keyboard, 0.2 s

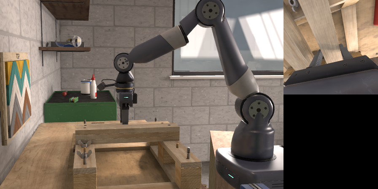R -62 255 1150, -1 100 1, -17 -1 99, 57. Base. Camera 403, 0 13 99, 100 -1 0

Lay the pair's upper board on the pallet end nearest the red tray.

> a1 r1 x13
